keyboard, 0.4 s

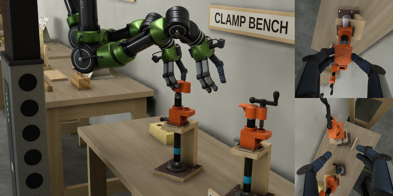R 220 321 1387, 41 91 -11, -56 15 -82, 61, tips 0 -40 146, 12 38 147, -12 38 147. L 117 381 1620, 25 94 -24, 62 4 79, 31, tips 0 24 144, 12 -25 146, -12 -24 146. Base. Camera 736, 0 26 97, 100 0 0

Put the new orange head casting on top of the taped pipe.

L> f11 x15 thumb 0 1 2
